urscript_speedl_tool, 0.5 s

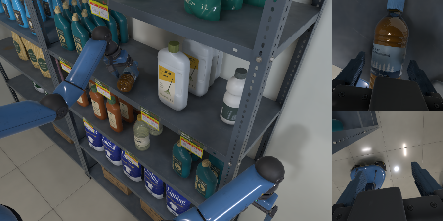R 279 799 411, 0 100 0, 75 0 -66, 94. L -174 642 973, 30 92 24, 94 -26 -21, 88. Camera 1944, 0 66 75, 100 0 0

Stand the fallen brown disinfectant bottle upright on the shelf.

speedl(in_tool([0.001, -0.001, 0.000, 0.00, 0.00, 0.00]), a=5) # right
rq_move(0) # right
speedl(in_tool([0.008, 0.000, 0.038, 0.17, -0.40, -0.05]), a=5) # left
rq_move(16) # left
